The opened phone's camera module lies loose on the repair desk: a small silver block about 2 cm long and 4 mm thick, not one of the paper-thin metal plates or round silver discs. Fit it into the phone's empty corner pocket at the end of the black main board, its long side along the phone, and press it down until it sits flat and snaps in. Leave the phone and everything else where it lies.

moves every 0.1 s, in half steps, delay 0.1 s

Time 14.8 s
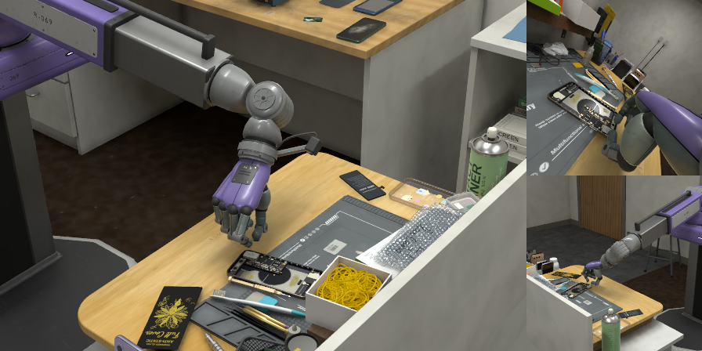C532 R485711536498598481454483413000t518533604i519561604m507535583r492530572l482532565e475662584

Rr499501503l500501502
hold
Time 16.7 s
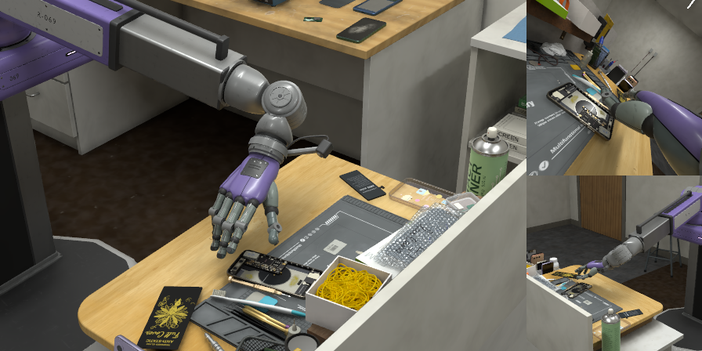C532 R485710536488597477455474415031t567590583i524636597m504635610r483623608l464595600e479664586

R498500500t495497503i494477519m500483511r500497503l499505495
Rt495479511i491448527m499439518r502461519l501484512
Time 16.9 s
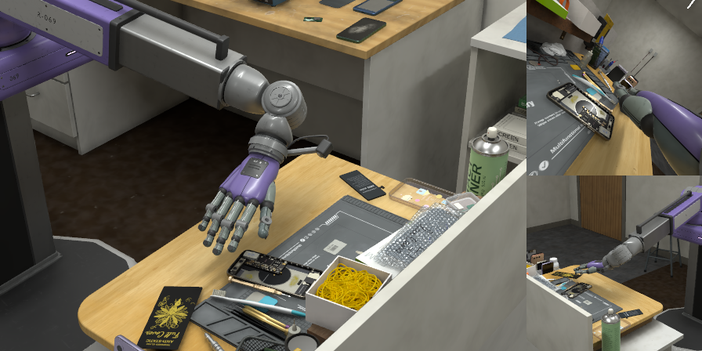C532 R485710536488597477455474415021t557603574i526636596m504643604r483636598l461617585e479664586

Rt486464512i493425520m501409499r505416508l509447517
Rt474454504i498434507m502414473r508407479l517424498
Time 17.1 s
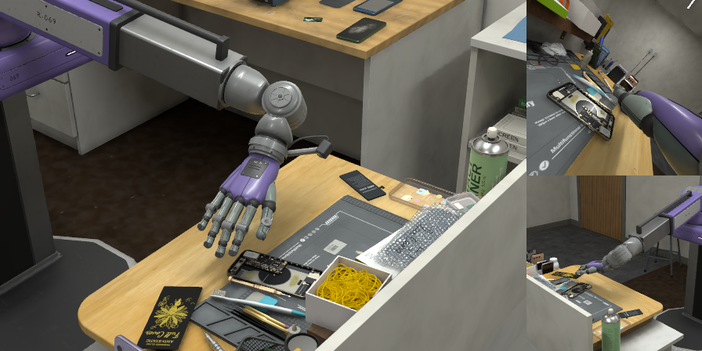C532 R485710536488597477455474415007t554598580i520617613m504623617r483627606l460615586e479664586

Rt472460496m501449465r507434466l517432478
Rt480473497i501484497m500483479r504473472l516463470
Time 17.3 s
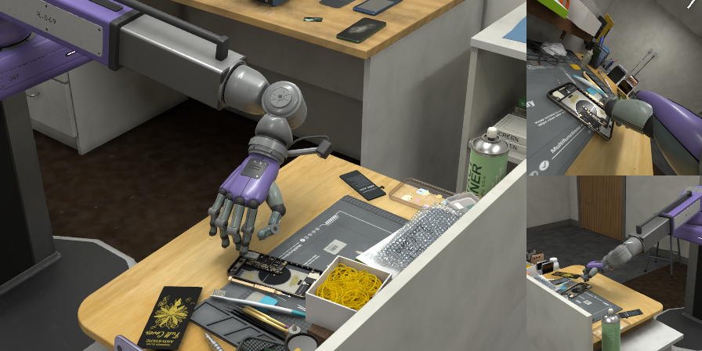C532 R485710536488597477455474415000t543572586i517566623m505557612r487561612l464569602e479664586

Rt489487496m501495490l509490485
Rt495498497i500496499r501496492l502497493
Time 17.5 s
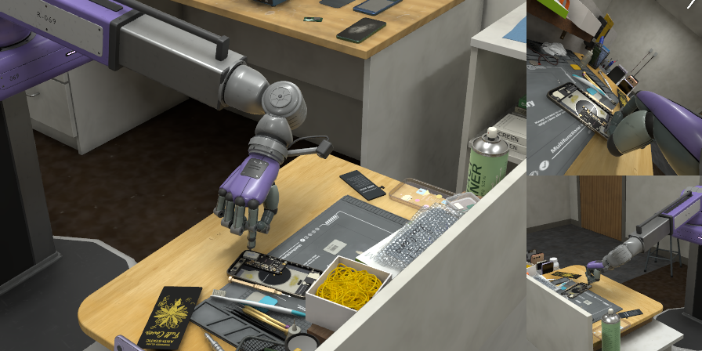C532 R485710536488597477455474415000t527549584i518553620m505539591r491535586l479535579e479664586

R498504500t497499497i500498499l501499496
R498516500
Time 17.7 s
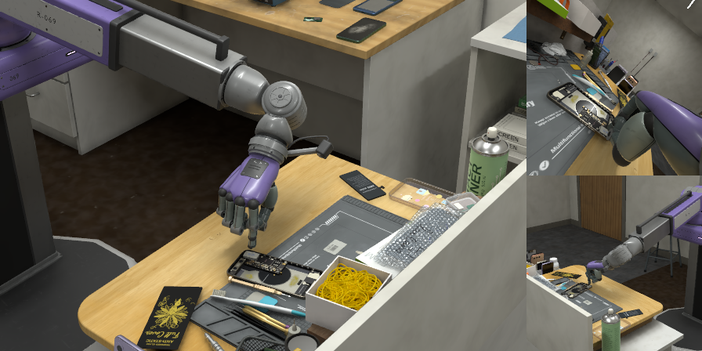C532 R485710536488597477455474415000t522546582i518550620m506537588r491533583l480533574e479664586

R498522500
R498518500
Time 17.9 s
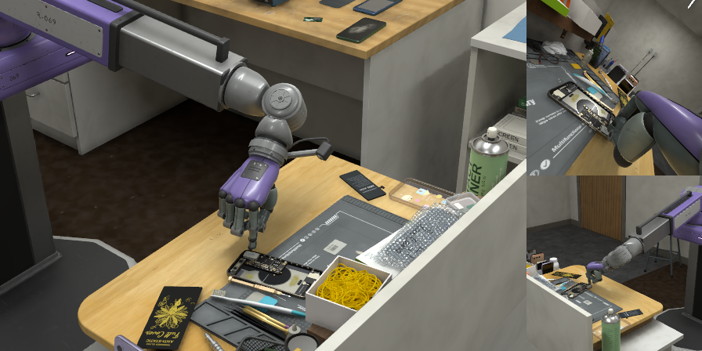C532 R485711536488597477455474415000t521545581i518550619m506537587r492531579l481532571e479665586

R498512500
R498514500
